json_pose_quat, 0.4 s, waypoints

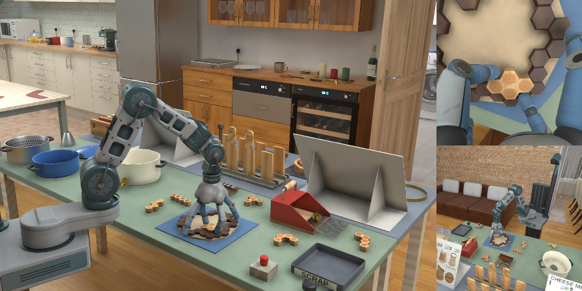R 562 -123 38, 0 1 -100, 0 -100 -1, 48, tips 0 -33 158, 105 0 152, 0 34 158, -105 0 152. Base. Camera -206 -1278 765, 54 78 -31, 82 -57 0
{"arm": {"position": [0.562, -0.123, 0.038], "rotation": [0.003, -1.000, 0.002, 0.001], "gripper": 0.048, "thumb": [0.000, -0.033, 0.158], "index": [0.105, 0.000, 0.152], "middle": [0.000, 0.034, 0.158], "ring": [-0.105, 0.000, 0.152]}, "base": [0.000, 0.000, 0.000]}

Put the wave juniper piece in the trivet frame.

{"arm": {"position": [0.562, -0.121, 0.055], "gripper": 0.038, "thumb": [0.000, -0.029, 0.157], "index": [0.124, 0.000, 0.138], "middle": [0.000, 0.028, 0.158], "ring": [-0.124, 0.000, 0.138]}}
